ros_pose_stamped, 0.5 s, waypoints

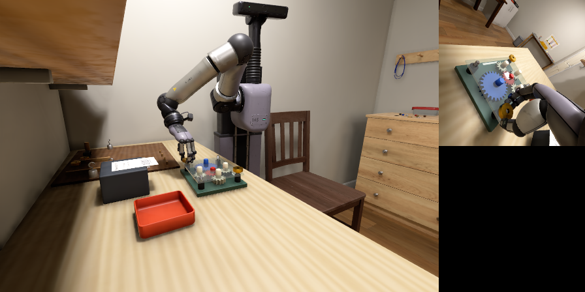R 312 -373 836, 0 0 -100, 95 30 0, 21, tips 7 22 104, 21 56 105, 5 56 106, -8 34 51. Base. Camera 945 -478 1043, -92 32 -25, 33 95 0
pose: {position: {x: 0.3117, y: -0.3731, z: 0.8358}, orientation: {x: -0.591, y: -0.807, z: 0.001, w: 0.002}}
gripper: {position: 0.0214}
thumb: {thumb_x: 0.0075, thumb_y: 0.0218, thumb_z: 0.1036}
index: {index_x: 0.0210, index_y: 0.0558, index_z: 0.1050}
middle: {middle_x: 0.0050, middle_y: 0.0558, middle_z: 0.1056}
ring: {ring_x: -0.0081, ring_y: 0.0336, ring_z: 0.0509}
base: {forward: 0.0000, left: 0.0000, turn_left: 0.000}

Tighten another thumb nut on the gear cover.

pose: {position: {x: 0.3115, y: -0.3734, z: 0.8365}, orientation: {x: -0.747, y: -0.665, z: 0.001, w: 0.002}}
gripper: {position: 0.0031}
thumb: {thumb_x: 0.0196, thumb_y: 0.0485, thumb_z: 0.0940}
index: {index_x: 0.0184, index_y: 0.0427, index_z: 0.1008}
middle: {middle_x: 0.0050, middle_y: 0.0418, middle_z: 0.0996}
ring: {ring_x: -0.0081, ring_y: 0.0346, ring_z: 0.0482}
base: {forward: 0.0001, left: 0.0000, turn_left: 0.000}
